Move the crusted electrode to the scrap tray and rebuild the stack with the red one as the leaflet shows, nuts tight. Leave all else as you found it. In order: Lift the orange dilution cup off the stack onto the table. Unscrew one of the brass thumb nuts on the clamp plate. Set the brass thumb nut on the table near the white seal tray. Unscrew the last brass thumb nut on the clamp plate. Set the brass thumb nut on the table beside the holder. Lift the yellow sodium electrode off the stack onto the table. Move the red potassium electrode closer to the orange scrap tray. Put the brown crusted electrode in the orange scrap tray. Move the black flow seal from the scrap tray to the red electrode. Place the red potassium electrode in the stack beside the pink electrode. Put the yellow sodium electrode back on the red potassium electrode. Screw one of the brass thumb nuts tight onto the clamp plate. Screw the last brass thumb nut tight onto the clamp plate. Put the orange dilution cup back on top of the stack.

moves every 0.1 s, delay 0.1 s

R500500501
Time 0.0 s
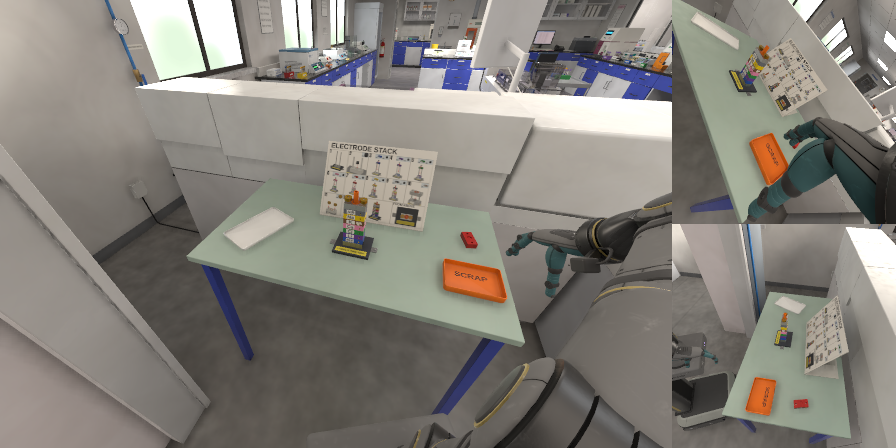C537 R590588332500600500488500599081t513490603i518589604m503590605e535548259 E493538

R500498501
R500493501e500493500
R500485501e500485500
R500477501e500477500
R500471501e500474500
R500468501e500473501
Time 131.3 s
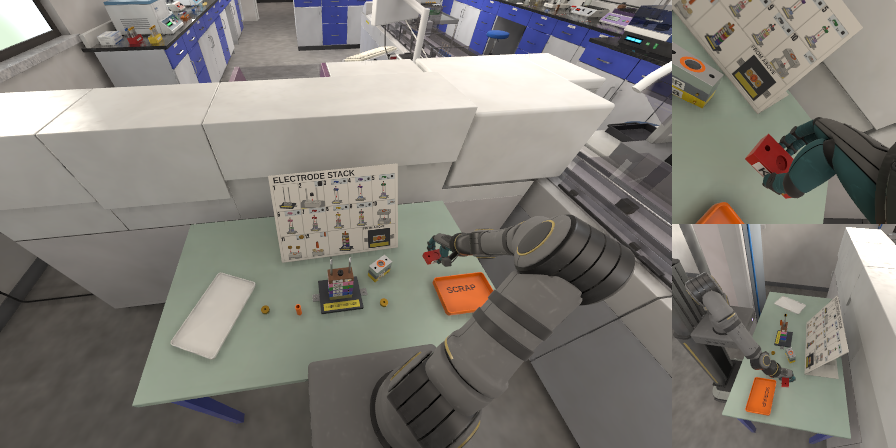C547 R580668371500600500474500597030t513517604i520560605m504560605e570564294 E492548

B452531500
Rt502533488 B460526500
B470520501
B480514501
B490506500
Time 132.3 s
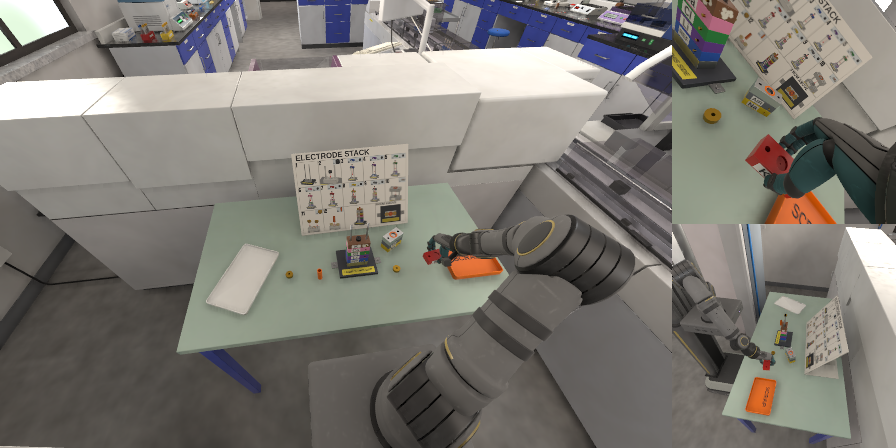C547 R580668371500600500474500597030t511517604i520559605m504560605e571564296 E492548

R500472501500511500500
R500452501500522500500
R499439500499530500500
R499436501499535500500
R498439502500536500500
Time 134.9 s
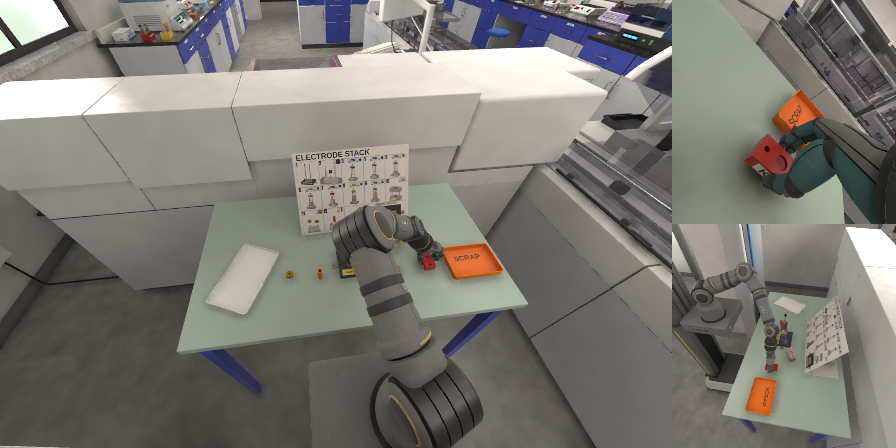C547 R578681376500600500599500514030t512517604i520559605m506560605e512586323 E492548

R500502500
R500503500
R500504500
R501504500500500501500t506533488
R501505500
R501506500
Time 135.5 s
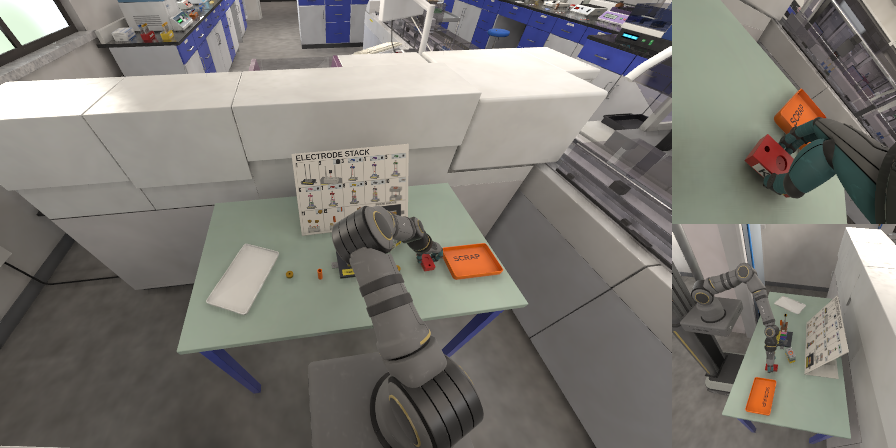C547 R578683376500600500599500514030t513517604i520559605m506560605e512587324 E492548

R500507500
R500507500
R500506500
R500500500
hold
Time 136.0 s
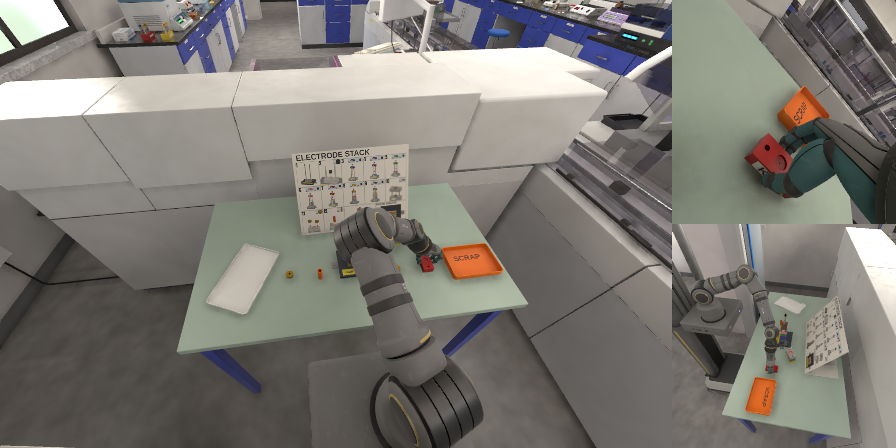C547 R578685376499600500599500514030t514517604i520559605m506559605e513588325 E492548

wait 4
R500499500t502531489i498484495m499486494
Rt501514497i499493498m500494498
R500498500t500499500i500501500m500500501
R501495500m500501500
R500485500t500499500i500501500m500501500
R498473500t500499500i500502500m500502499
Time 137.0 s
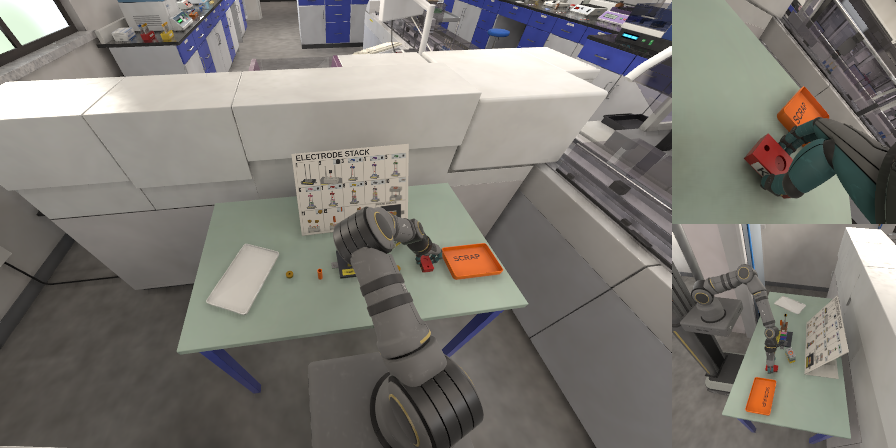C547 R578684376499600500599501514034t514514605i520561605m506561606e512587324 E492548

R486458500t500497500i500504500m500504500
R474448500500498500500t500492499i500509500m500509499
R459444500500487500500t499493500m499508500
R451446500500474500500t499496500
R444449500499459500500
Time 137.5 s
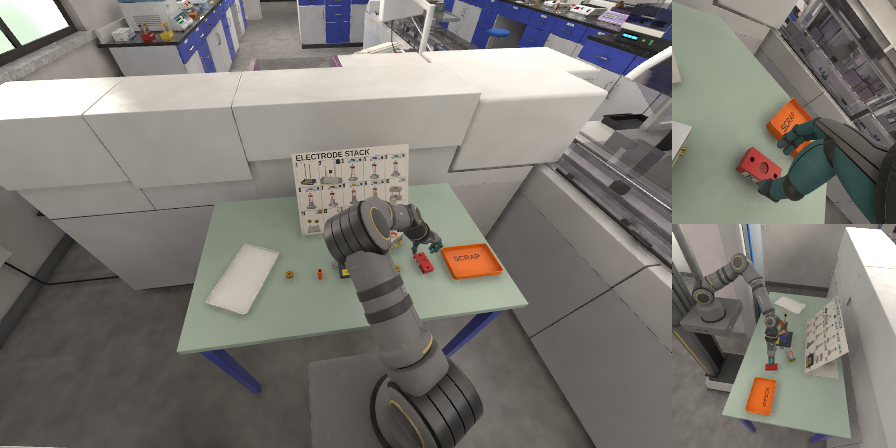C547 R570667376499600501598500518047t513508604i520569605m506568605e508576316 E492548

R442452500499449500500
R440455501499442500500t500501500
R439459501500439500500
R438461501500438500500
R437462501500440500500
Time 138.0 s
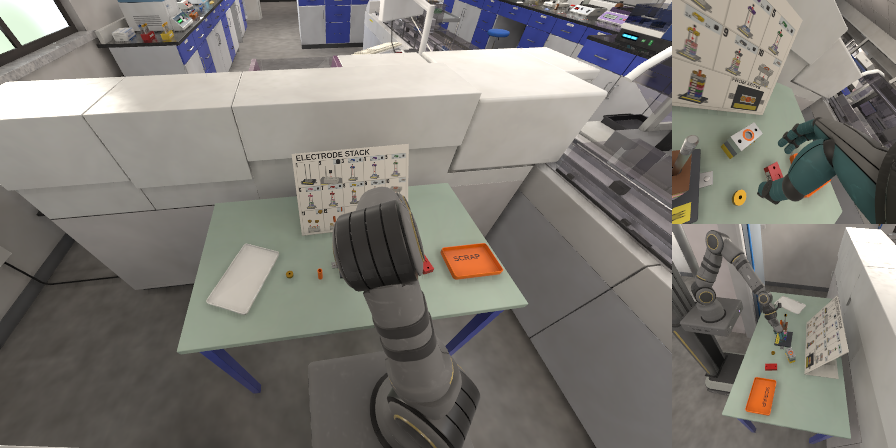C547 R545647377500600499561501580050t513508604i520570605m505570605e514554293 E492548

R441464501501448500500
R446470501501458501500
R460487501500472501500
R474506501500484501500
R488529501
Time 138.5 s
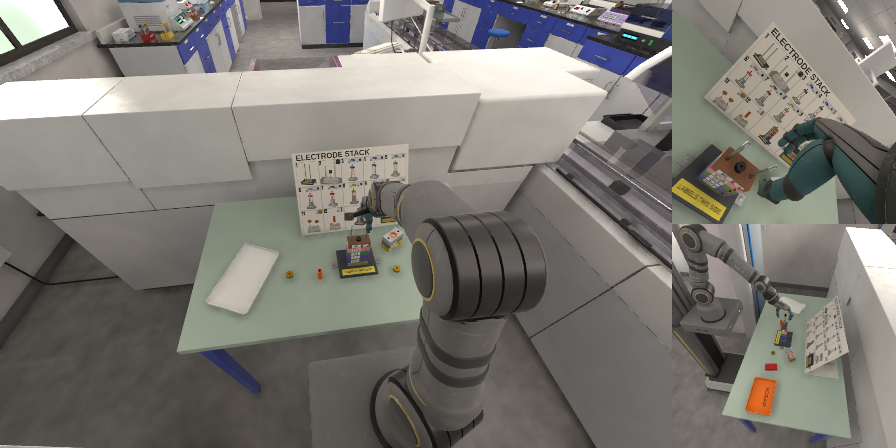C547 R521634377501600500492500600050t513508604i520570605m505570605e530547284 E492548

R496543501
R500546500
R501542500
R500535500
R500528500
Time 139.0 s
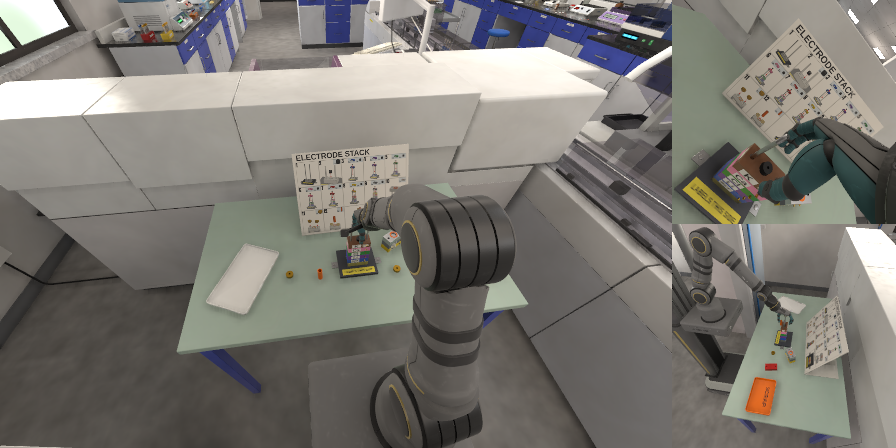C547 R518651377501600500487500599050t513508604i520570605m505570605e530551295 E492548

R500518500
hold
hold
hold
hold
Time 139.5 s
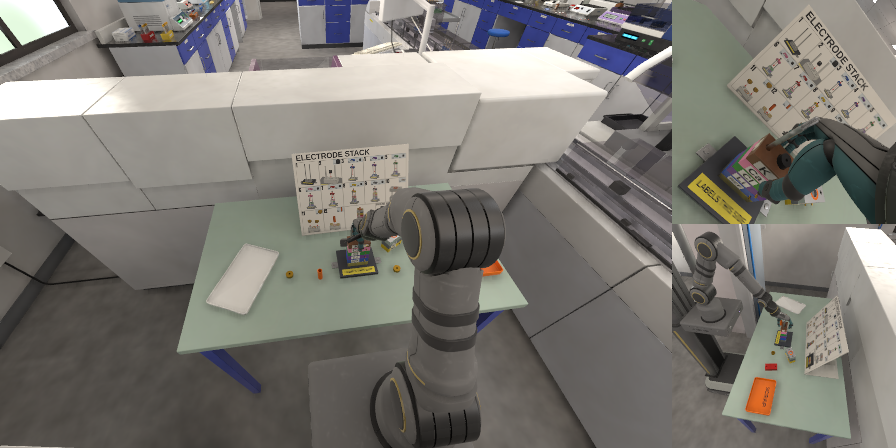C547 R518657377500600500487500599050t513508604i520570605m505570605e531553298 E492548

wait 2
Rt500505500i500495500m500495500
hold
Rt500505500i500495500m500495500
Rt500504500i500495500m500495500
Rt500504500i500495500m500495500
Rt500504500i500495500m500495500
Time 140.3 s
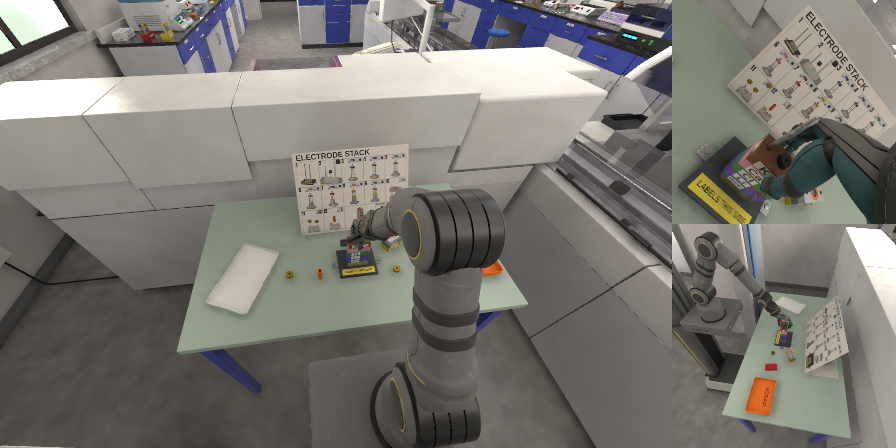C547 R518657377500600500487500599037t513514604i520564605m505564605e531553298 E492548

Rt500504500i500495500m500495500
Rt499500500i500499500m500499500
Rt501512498i499494499m500494498
Rt502525493i498488497m499488495
Rt503533488i498483495m499484493
hold
R501500501500499500500t503532488i498482495m500483494
hold
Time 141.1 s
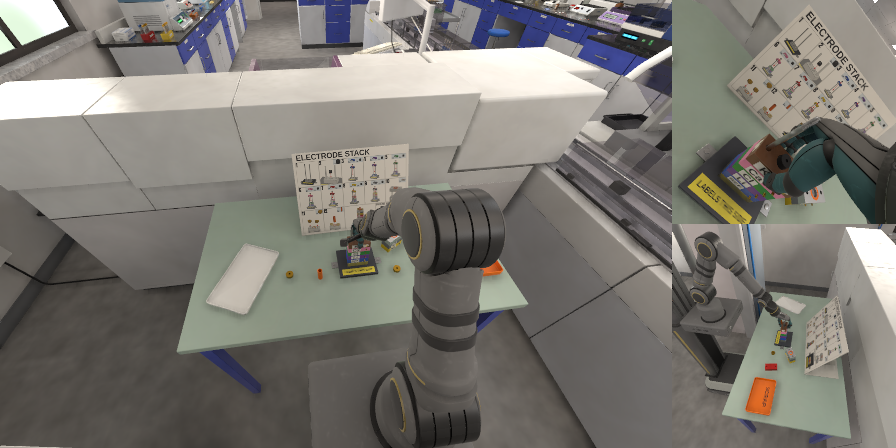C547 R518657377500600500487500599030t513518604i520561605m505561605e532553298 E492548

R501495502
R501486501
R501473501
R501462500
R501451501
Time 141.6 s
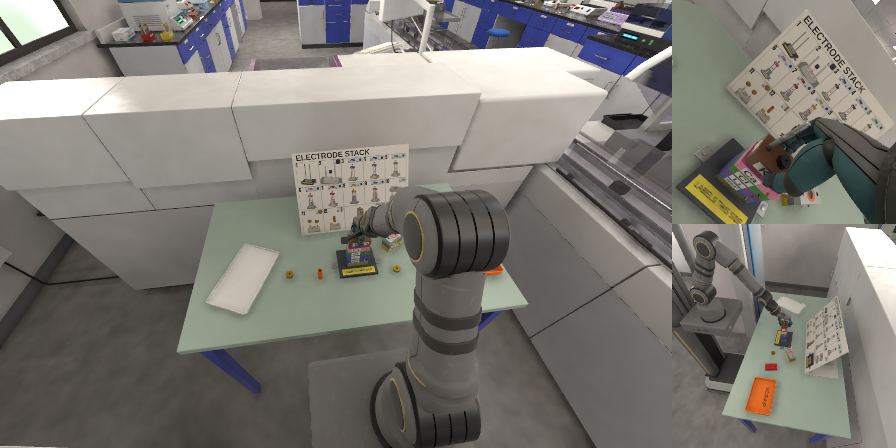C547 R518653377500600500486500599030t513518604i520560605m506560605e531551296 E492548

R501441501
R508441501
R519449500
R539464501
R558477501499500500500
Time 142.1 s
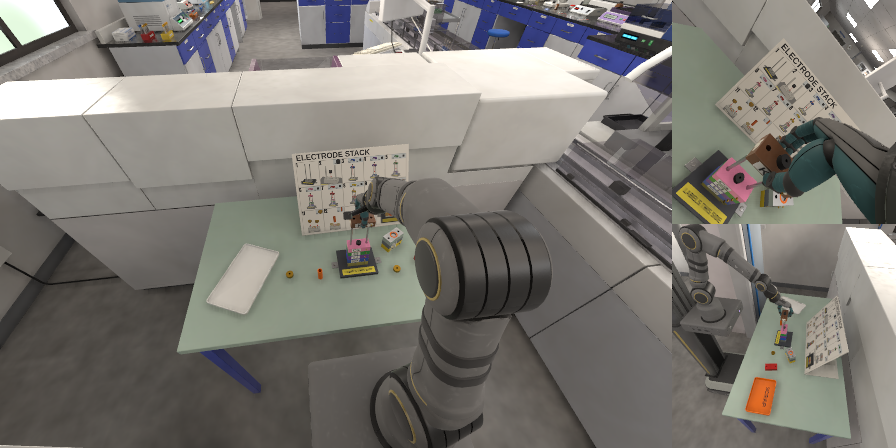C547 R522629377500600500486500599030t513518604i520560605m506560605e533546281 E492548

R572489501
R578498501
R580506501500501500500
R579511501500502500500
R579516501500510500500
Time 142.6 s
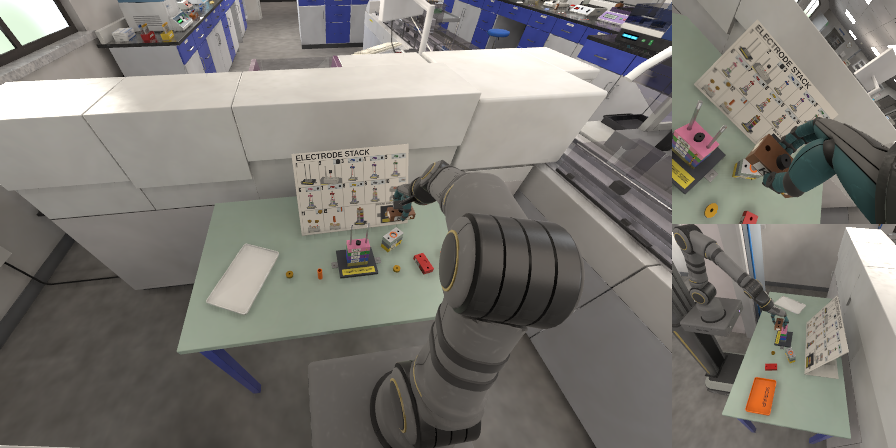C547 R552626377500600500487500599030t513518604i520560605m506560605e538547285 E492548

R577520501500523499500
R576526501500536499500e504511527
R573531500500547499500e498514533
R571536501500553499500e490521543
R567542501500557499500e482533554
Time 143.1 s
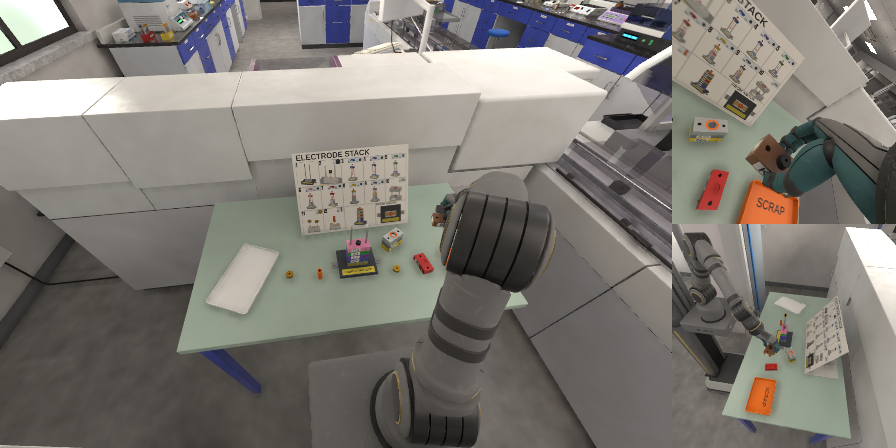C547 R585636377499600499530501595030t513518604i520560605m506560605e539553298 E492548

R561549501500558499500e473550565
R554555501501557498500e468569570
R544560502501553497500
R533563502501547497500
R520559502501536498500
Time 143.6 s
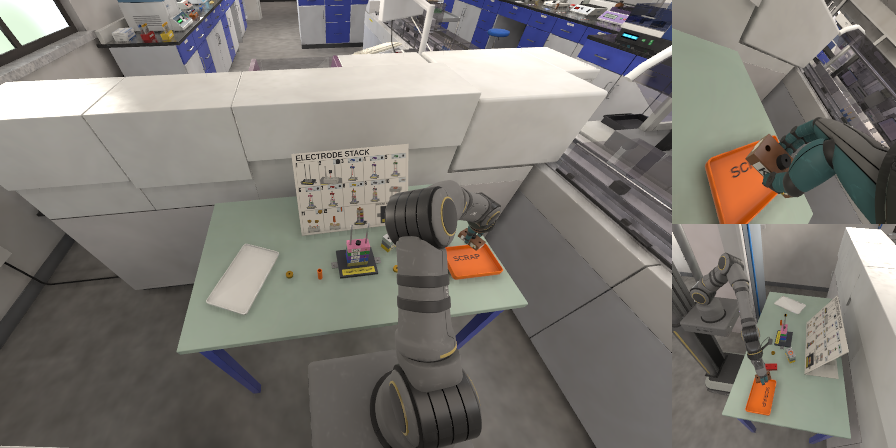C547 R609659377498600499590502543030t513518604i520560605m506560605e529581325 E492548

R510548501500524498500
R503531500500513499500
R500516500
hold
hold
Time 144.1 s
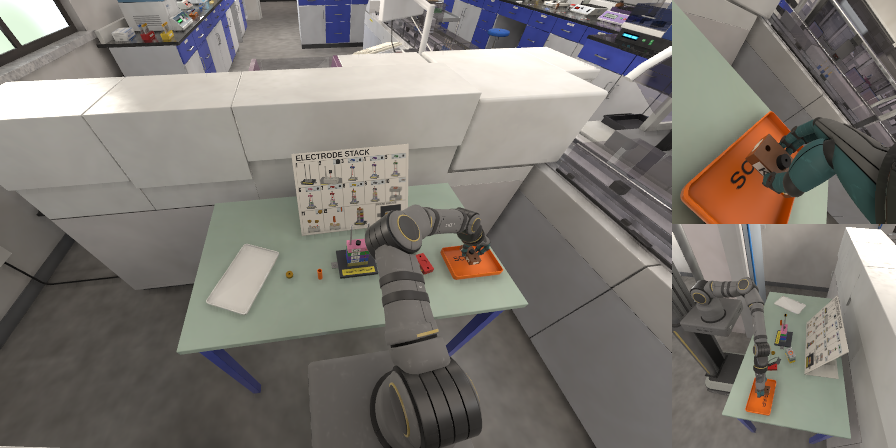C547 R613675377499600499599501515030t513518604i520560605m506560605e528597331 E492548

hold
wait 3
R500501500
R500503499
R500505499
R501506499
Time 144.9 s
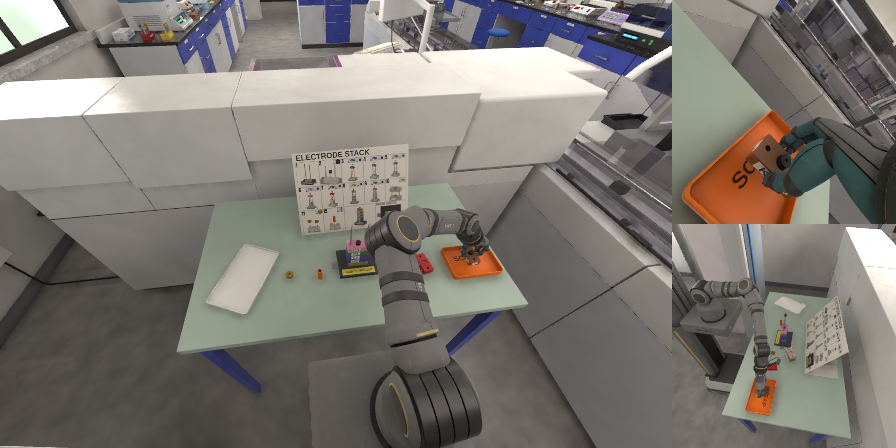C547 R613676377500600500599500515030t513518604i520560605m506560605e528597331 E492548

R500506499
R500507499
R500506499
R501506499
R501506499
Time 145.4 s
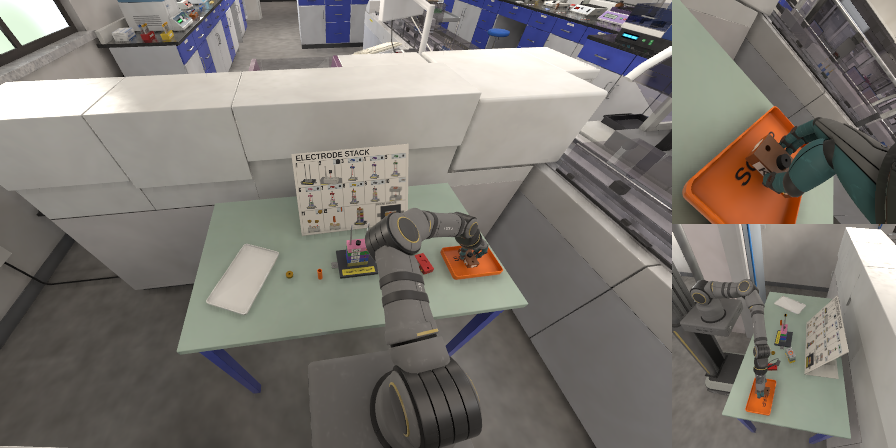C547 R613679377500600500599501515030t513518604i520560605m506560605e528599331 E492548

R500506499
R500506500
R500506500
R500506500
R500506500
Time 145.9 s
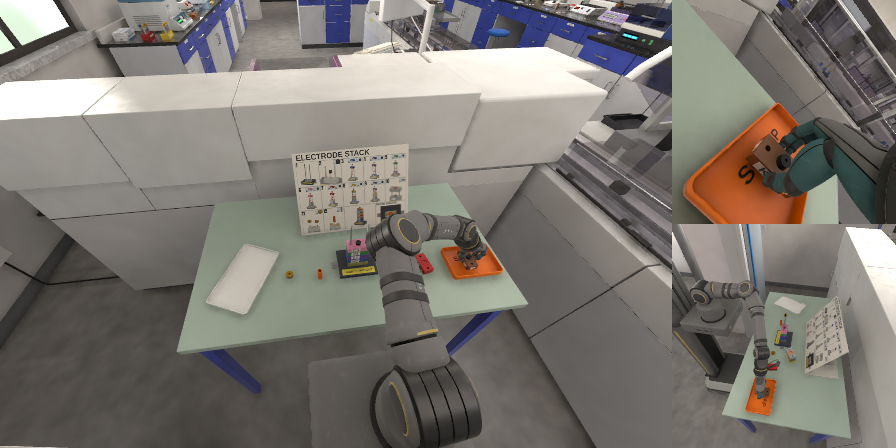C547 R613681377500600500599500515030t513518604i520560605m506560605e529600331 E492548

R500505500
R500505500
R500505500
R500506500
R500505500
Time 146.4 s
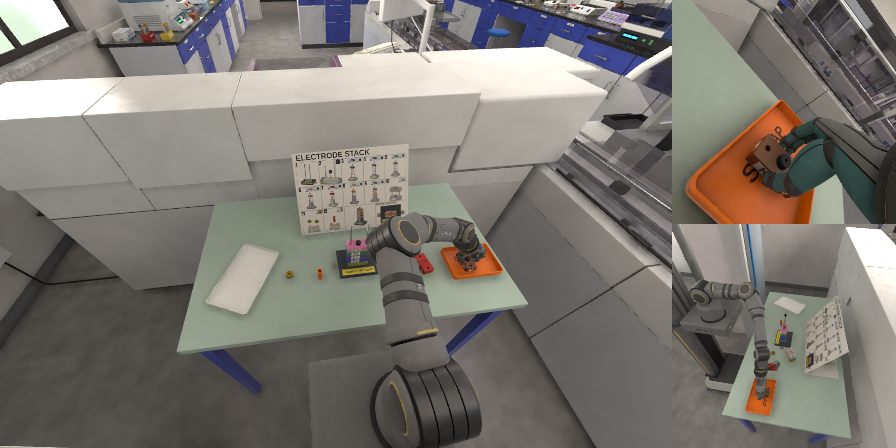C547 R613684377500600500599500515030t513518604i520560605m506560605e529601332 E492548

R500500500
hold
hold
R500500500
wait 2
Rt502525492i499487497m499487496
R500499500t500509498i500496499m499495499
R500498500t500499500i500501500m500501500
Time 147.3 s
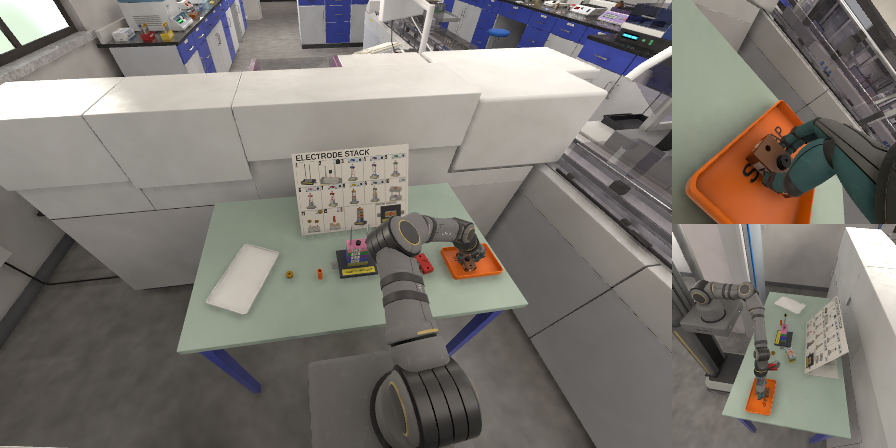C547 R613684377500600500599500515031t513517604i520560605m505560605e529601332 E492548

R500496500t500499500i500501500
R501489499t500499500i500502500m501502500
R501482499t500499500i500502500m500502500
R501479498t500494500i500506500m500506500
R500481498500500499500t500495500
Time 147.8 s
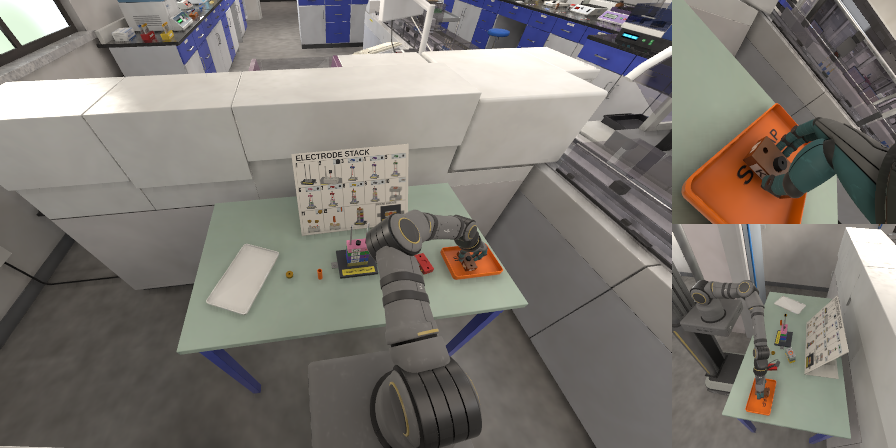C547 R613679377500600500599500515038t513514605i520564605m506564606e529598331 E492548

R500488498t500497500i500503500m500503500
R500494499
Rt500501500i500499500m500499500
hold
Rt500501500
hold
Rt500498500i499503500m499496498
Rt500491501i498511501m498482489
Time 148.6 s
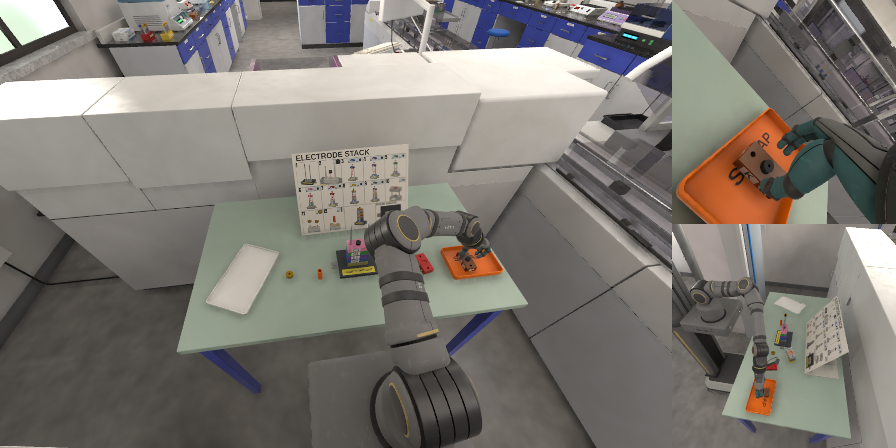C547 R613676376501600500599499515042t513512605i520567605m506567606e528596331 E492548

Rt500483500i495518500m499472473
Rt500481498i495518498m500476465
Rt500486498i495512498m501487472
Rm501497483
hold
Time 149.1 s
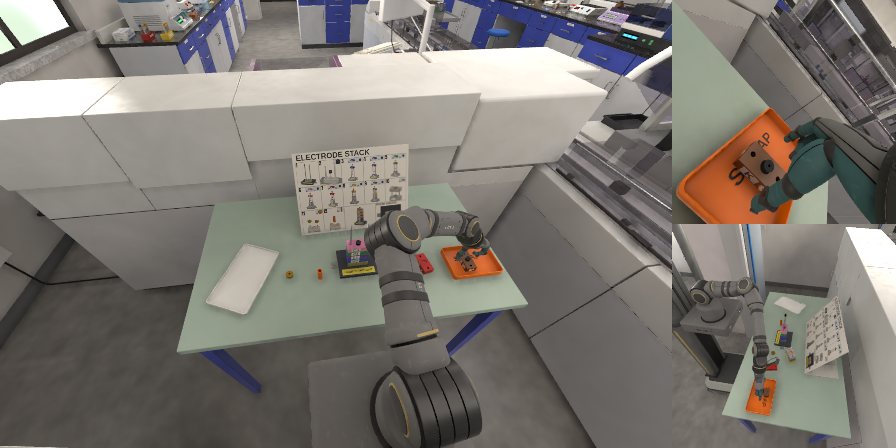C547 R613676376501600500599500515059t513491604i514589604m505537568e528596331 E492548

Rm500500496
Rt500507501i500497501
Rt500510499i499493500
Rt500513494i500488494
R501501500t500513488i500488490
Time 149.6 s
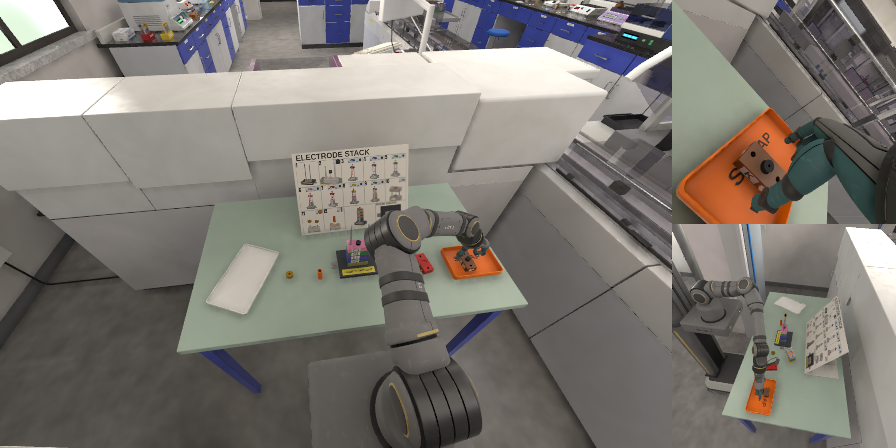C547 R613676376501600500599500515045t513500603i513579605m505536563e528596331 E492548

R501502501t500511488i500489487
R500503500t500511491i500491491
R500503500t501510496i501490495
R500503500i501491499
Ri501495500
